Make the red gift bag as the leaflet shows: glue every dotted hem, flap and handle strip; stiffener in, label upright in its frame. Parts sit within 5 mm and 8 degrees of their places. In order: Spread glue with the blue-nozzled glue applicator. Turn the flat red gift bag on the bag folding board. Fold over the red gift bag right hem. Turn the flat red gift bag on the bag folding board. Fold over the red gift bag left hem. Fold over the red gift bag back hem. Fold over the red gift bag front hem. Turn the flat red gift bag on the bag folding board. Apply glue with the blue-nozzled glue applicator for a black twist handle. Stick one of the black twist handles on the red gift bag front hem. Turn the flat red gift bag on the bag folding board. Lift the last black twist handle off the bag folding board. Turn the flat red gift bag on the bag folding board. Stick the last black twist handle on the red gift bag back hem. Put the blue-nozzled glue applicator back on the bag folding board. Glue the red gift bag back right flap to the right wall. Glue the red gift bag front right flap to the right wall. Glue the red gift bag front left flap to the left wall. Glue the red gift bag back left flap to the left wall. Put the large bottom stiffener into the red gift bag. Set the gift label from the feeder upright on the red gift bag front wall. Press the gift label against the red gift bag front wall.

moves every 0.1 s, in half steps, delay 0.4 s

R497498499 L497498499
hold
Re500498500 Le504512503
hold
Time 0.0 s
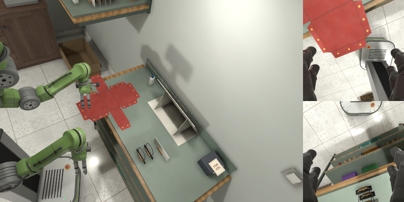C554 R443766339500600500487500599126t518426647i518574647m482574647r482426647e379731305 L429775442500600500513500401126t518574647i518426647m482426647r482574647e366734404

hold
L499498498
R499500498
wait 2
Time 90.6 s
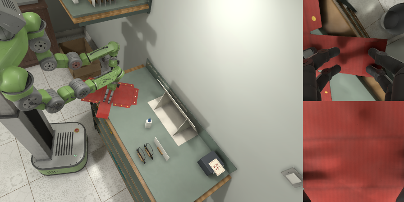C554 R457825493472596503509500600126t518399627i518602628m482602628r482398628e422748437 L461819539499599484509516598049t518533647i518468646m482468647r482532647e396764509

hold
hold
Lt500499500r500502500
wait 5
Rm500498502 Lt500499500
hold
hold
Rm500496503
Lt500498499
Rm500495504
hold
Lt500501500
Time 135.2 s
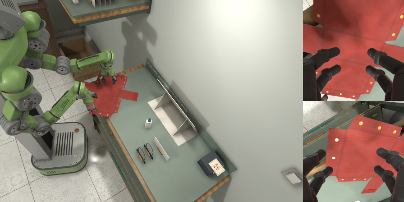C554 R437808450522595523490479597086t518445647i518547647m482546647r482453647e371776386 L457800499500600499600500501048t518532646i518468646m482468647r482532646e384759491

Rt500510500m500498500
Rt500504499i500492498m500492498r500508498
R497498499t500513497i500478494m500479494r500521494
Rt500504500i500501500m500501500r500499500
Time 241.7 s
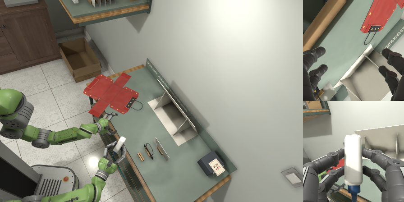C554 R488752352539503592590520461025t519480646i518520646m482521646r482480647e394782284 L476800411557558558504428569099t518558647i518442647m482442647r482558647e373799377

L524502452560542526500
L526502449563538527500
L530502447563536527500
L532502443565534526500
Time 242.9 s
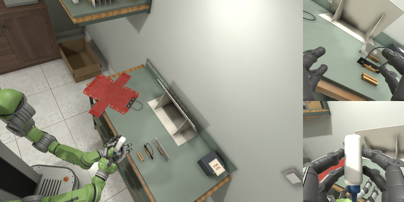C554 R488752352540503592590520461025t519480646i518520646m482521646r482480647e394782284 L498801375581519555557458430099t518558647i518442647m482442647r482558647e376803372

L532496459523504508500
Re503498501 Le515502490
L499498498
hold
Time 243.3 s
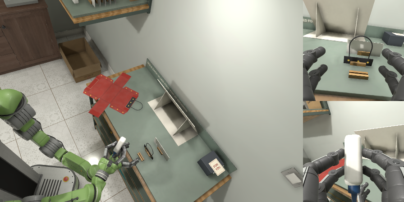C554 R488752352540503592590520461025t519480646i518520646m482521646r482480647e394782284 L510800360584508554554494416099t518558647i518442647m482442647r482558647e388800364

hold
hold
L498500501
hold
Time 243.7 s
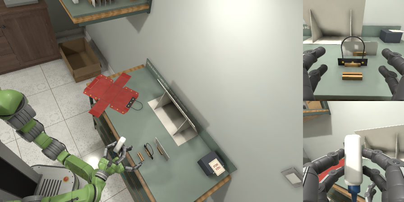C554 R488752352540503592590520461025t519480646i518520646m482521646r482480647e394782284 L513800356584507554554501416099t518558647i518442647m482442647r482558647e393800361

L498500501
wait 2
L503502505t500499500
L530516522503500496500t500498500i500503500m500502500r500498500
L559530540503500494500t500494501i500509501m500508501r500492501
L573530549503502496500t500499500i500502500m500501500r500499500
L576522550t500496500i500506500m500506500r500494500
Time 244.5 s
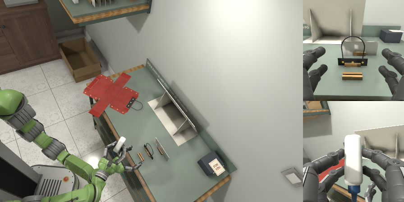C554 R488752352540503592590520461025t519480646i518520646m482521646r482480647e394782284 L513800356584507553553500415099t518558647i518442647m482442647r482558647e393800361

L569512546t500502499i500496499m500498499r500503499
L562508541t500502500
L552504535i500496500
L543500529
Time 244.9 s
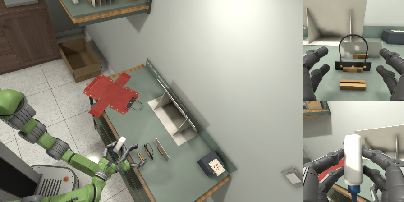C554 R488752352540503592590520461025t519480646i518520646m482521646r482480647e394782284 L524805363584504553553501416090t518554647i518448647m482446647r482553647e400798361

L533498523
L523498517
L512498509
L506498503
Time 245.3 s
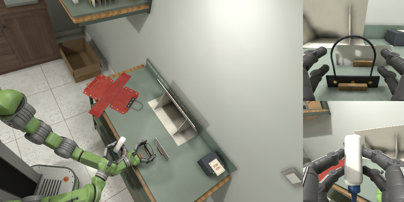C554 R488752352540503592590520461025t519480646i518520646m482521646r482480647e393782284 L538808372585503553553501415095t518556647i518445646m482445646r482556646e412793362

L501498502
hold
hold
hold
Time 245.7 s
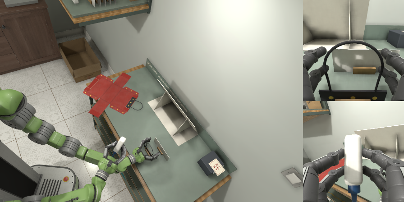C554 R488752352540503592590520461025t519480646i518520646m482521646r482480647e393782284 L544808376585504553553501415096t518556647i518444647m482445646r482556646e417790362

hold
hold
hold
L496496500
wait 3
R513478499501502502500t500511496i501484495m501483494r501517494 Lt500492500i500505500m500506500r500494500
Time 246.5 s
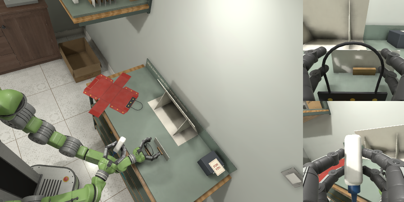C554 R488752352540503592590520461025t519480646i518520646m482521646r482480647e394782284 L544808376585504553553501415096t518556647i518444647m482445646r482556646e417790363

R533456498502506503500 Lt500486500i500511500m500512500r500488500
R546440497503510505500 Li500512500m500513500r500487500
R552434499506512506500 Li500512500m500513500r500487500
R556428501507514508500 Li500512500m500512500r500488500
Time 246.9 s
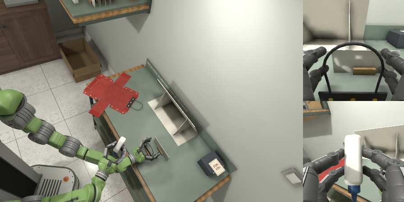C554 R488752352540503592590520461025t519480646i518520646m482521646r482480647e394782284 L544808376585504553553501415095t518556647i518444647m482445646r482556646e417790363

R554428502507514508500 Lt500498500i500512500m500512500r500488500
R547434499507516508500 Lt500495500i500512500m500512500r500488500
R538446495507518508500 Lt500490500i500512500m500512500r500488500
R514472488507516508500 L497494499t500488500i500512500m500512500r500488500
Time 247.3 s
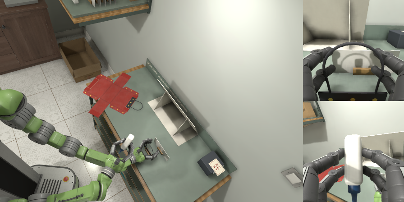C554 R499739352546502589586525455025t519480646i518521646m482521646r482480647e402775285 L544808376585504553553501415068t518542647i518458647m482460646r482541646e417790363

R493496483506512506500 L497488499t500488500i500511500m500506500r500490500
R488506486 L497482499t500487500i500505500m500499500r500502500
L497474499t500499499i500503499m500505499r500496499
R497500499500502500500 L497464499t500498498i500510496m500514496r500488496
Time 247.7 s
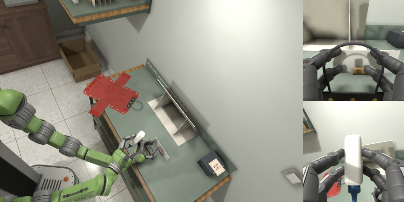C554 R509727351555501584579533448025t519480646i518521646m482521646r482480647e409766287 L544808376585504553553501415046t518535647i518473647m482474646r482527646e417790363

L495458498499500498500t500495497i500516494m500519494r500482494
L469458494490500494500t500495499i500509498m500512497r500487497
L441458489478502489500t500496499i500505498
R496496500 L418456484468504483500t500497500i500504499m500507499r500492499
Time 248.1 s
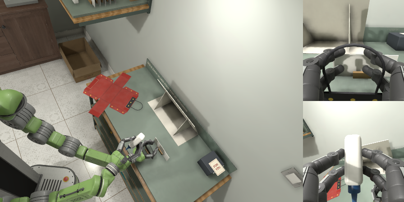C554 R508728349558501581576535445025t519480646i518521646m482521646r482480647e407768287 L544804376585504553553501415032t518526647i518478647m482476646r482524646e417790363

L404452480461506478500t500496499i500507498m500510497r500489497
L399452478456506474500r500488497
L398452477451504470500
L399450478448504467500i500506498
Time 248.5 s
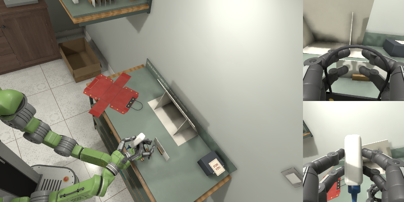C554 R508728349559501581575535445025t519480646i518521646m482521646r482480647e406768287 L536795374586505551551489415018t518521645i518487643m482483644r482519644e410792364

L401448477446506464500
L404446475444508458500r500490498
L409446477443510454500i500503499
L419444478442512450500
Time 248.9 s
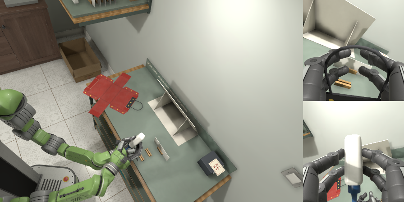C554 R508728349559501581576535445025t519480646i518521646m482521646r482480647e407768287 L514785370589505545542452423014t518518644i518488643m482484644r482518644e390799367

L430444481445514446500
L446444482448518444500
L461442483453522444500i500502500
L478438485458524441500r500491498
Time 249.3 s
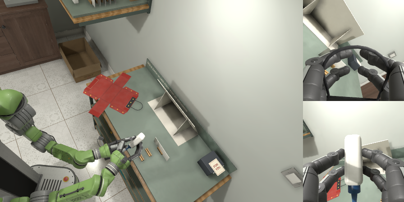C554 R508728349559501581576535445025t519480646i518521646m482521646r482480647e407768287 L495773365592495538517415450011t518518644i518490642m482486643r482516643e374802372

L493436488463526441500
L514434492470526446500
L529436495478524453500i500503499
L536446498485520465500
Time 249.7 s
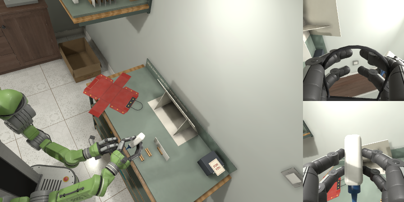C554 R508728349559501581575535445025t519480646i518521646m482521646r482480647e407768287 L484760361591472531475404485012t518518644i518490642m482486643r482516643e365806376

L534458499492514477500
L518474499498508488500
Lm500506499
L496498500
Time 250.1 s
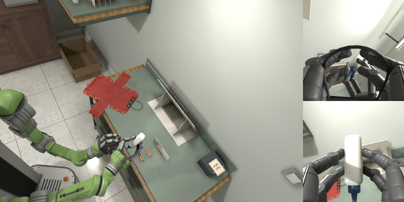C554 R508728349559501581575535445025t519480646i518521646m482521646r482480647e407768287 L488746359580445524441420512012t518518644i518490642m482486643r482516643e371809374

hold
R495502498 Lm500507498
R484518495
R471534493
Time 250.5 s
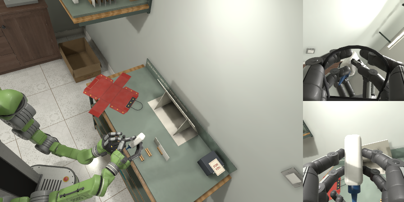C554 R508728349559501581575535445025t519480646i518521646m482521646r482480647e407768287 L492742359577440522436425517012t518518644i518490642m482486643r482516643e377809372

R468530492
R476516495
R488506495
R495502498
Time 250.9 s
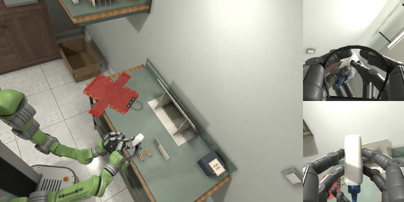C554 R506731349559501581575535445025t519480646i518521646m482521646r482480647e405769286 L492742359577440522436425517012t518518644i518490642m482486643r482516643e377809372

R503496501
R506484506
R490458510
R469434515
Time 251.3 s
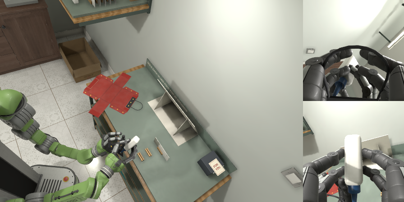C554 R502734347559501581575535445025t519480646i518521646m482521646r482480647e400773285 L492742359577440522436425516012t518518644i518490642m482486643r482516643e377809372

R445430512
R433442507
R450474500
R473496497
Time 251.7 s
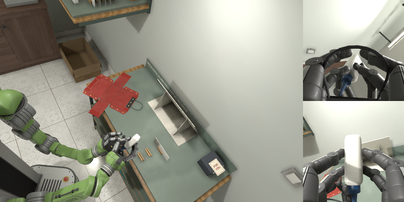C554 R502729349559501581575535445025t519480646i518521646m482521646r482480647e401771286 L492742359577440522436425516012t518518644i518490642m482486643r482516643e377809372

R488506495
hold
R503496501
R511494503i501483494m501483494r501517494
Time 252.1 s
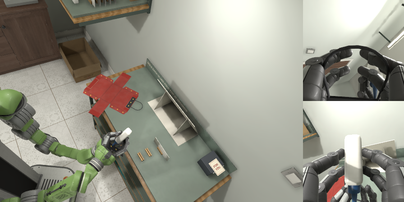C554 R491720350559501581575535444025t519480646i518521646m482521646r482480647e397769287 L491742359577439522436425516012t518518644i518490642m482486643r482516643e377809372

R530516500
R543542495
R526540493
R500520491 Li500502500m500506499
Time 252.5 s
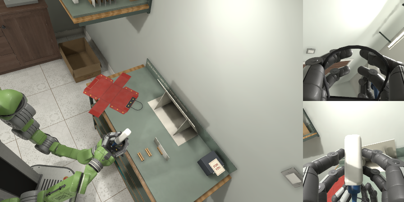C554 R491720350559501581575535445025t519480646i518521646m482521646r482480647e396769286 L492742359577440522436425516012t518518644i518490642m482486643r482516643e377809372

R487506493
hold
R499494503 Li500503499m500507498
R510488501
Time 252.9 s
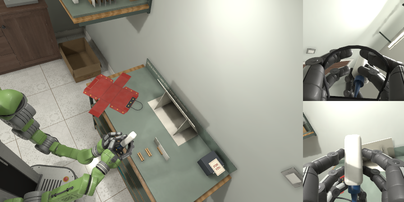C554 R498727349559501581576535445025t519480646i518521646m482521646r482480647e399771286 L492742359577440522436425516012t518518644i518490642m482486643r482516643e377809372

R516484487
R517482472
R508488477 L497498499
R500494488
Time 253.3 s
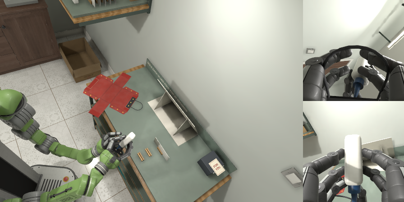C554 R497726349559501581576535445025t519480646i518521646m482521646r482480647e398771286 L492742359577440522436425516012t518518644i518490643m482486643r482516643e377809372

hold
hold
hold
R498498501
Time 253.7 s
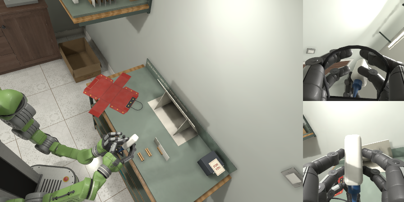C554 R500724345559501581576535445025t519480646i518521646m482521646r482480647e401769285 L492742359577440522436425516012t518518644i518490642m482486643r482516643e377809372

R506488499 L495496524498488501500m500506499
R518472495 L491492567496470505500
R519470494 L491490599493456508500
R510482497 L489490609494452510500m500507498
L484494612493450513500
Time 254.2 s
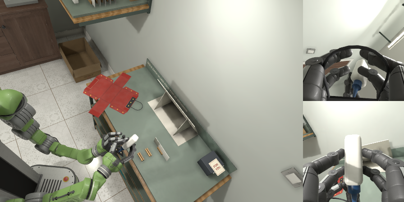C554 R500724345559501581575535445025t519480646i518521646m482521646r482480647e401769285 L492742359577440522436425516012t518518644i518490642m482486643r482516643e377809372

L481502614492448518500
L478510613489448525500
L474518610487450530500
L472524610486452533500
